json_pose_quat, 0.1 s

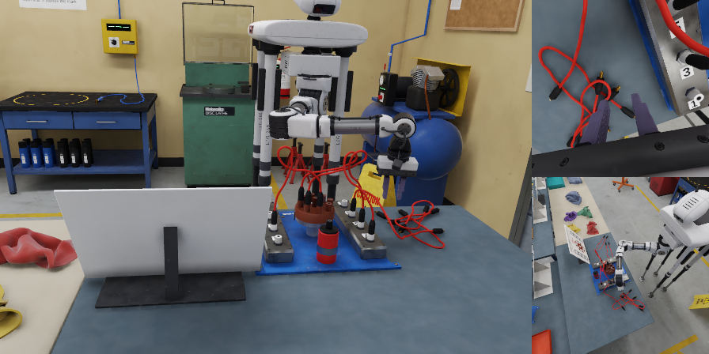R 706 157 125, -7 2 -100, -22 -97 0, 32. Base. Camera 1870 -416 605, -93 14 -33, 14 99 4
{"arm": {"position": [0.706, 0.157, 0.125], "rotation": [0.005, -0.993, 0.112, 0.038], "gripper": 0.032}, "base": [0.000, 0.000, 0.000]}

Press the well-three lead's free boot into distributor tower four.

{"arm": {"position": [0.718, 0.201, 0.117], "rotation": [0.031, -0.964, 0.231, 0.127]}}
